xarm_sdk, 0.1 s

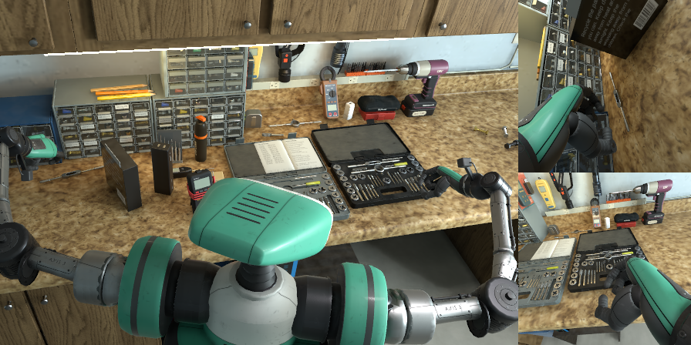R 553 -419 143, -1 67 -74, 100 1 0, 5, tips 17 32 107, 18 62 108, 6 43 74, -10 40 66, -21 39 59. L 500 656 94, 27 35 -90, -73 68 4, 17, tips 17 -24 107, 17 -68 108, 6 -44 74, -10 -40 66, -21 -39 59. Base. Camera -515 -9 1070, 75 3 -66, 11 -99 8
right.set_servo_cartesian([552.9, -419.4, 143.5, -179.9, -42.0, 90.4])
right.set_gripper_position(47)
right.move_thumb(17.4, 32.4, 106.7)
right.move_index(18.1, 61.9, 107.9)
right.move_middle(6.3, 43.5, 74.2)
right.move_ring(-10.3, 40.1, 65.7)
right.move_little(-21.1, 39.1, 59.4)
left.set_servo_cartesian([500.1, 656.2, 93.9, 177.3, 26.3, -133.9])
left.set_gripper_position(150)
left.move_thumb(16.6, -24.1, 106.7)
left.move_index(17.0, -68.5, 107.9)
left.move_middle(6.3, -43.6, 74.0)
left.move_ring(-9.9, -40.3, 66.0)
left.move_little(-21.1, -39.1, 59.3)
base.move(0.0, 0.0, 0.0)

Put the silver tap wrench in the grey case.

right.set_servo_cartesian([553.3, -419.1, 143.3, -179.8, -42.0, 90.3])
right.set_gripper_position(49)
right.move_thumb(17.3, 31.7, 106.2)
right.move_index(18.0, 61.8, 107.8)
right.move_middle(6.3, 43.6, 74.4)
right.move_ring(-10.4, 40.5, 65.8)
right.move_little(-20.8, 39.1, 59.4)
left.set_servo_cartesian([501.6, 644.2, 97.6, 178.3, 15.2, -118.8])
left.set_gripper_position(149)
left.move_thumb(16.7, -24.1, 106.7)
left.move_index(17.0, -68.5, 107.0)
left.move_middle(6.3, -43.5, 73.5)
left.move_ring(-10.0, -40.2, 66.2)
left.move_little(-21.1, -39.1, 58.7)
base.move(0.1, 0.0, 0.0)
